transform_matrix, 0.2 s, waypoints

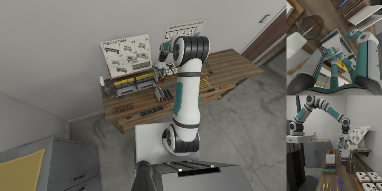R 664 -17 223, 0 10 -100, -24 97 9, 4, tips 0 -6 146, 58 -19 146, 7 9 147, -7 9 147, -59 -19 146. Base. Head -5 58. Camera 12 181 892, 52 -5 -85, -9 -100 0
matrix: -0.971 -0.240 0.002 0.664 -0.239 0.966 0.098 -0.017 -0.026 0.095 -0.995 0.223; gripper: 0.004; thumb: 0.000 -0.006 0.146; index: 0.058 -0.019 0.146; middle: 0.007 0.009 0.147; ring: -0.007 0.009 0.147; little: -0.059 -0.019 0.146
base: 0.000 0.000 0.000
head: -0.088 1.016

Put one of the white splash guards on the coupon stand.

matrix: -0.971 -0.240 0.005 0.666 -0.238 0.966 0.099 -0.015 -0.029 0.095 -0.995 0.211; gripper: 0.000; thumb: 0.000 0.001 0.142; index: 0.058 -0.019 0.147; middle: 0.003 0.004 0.144; ring: -0.003 0.004 0.144; little: -0.058 -0.019 0.147
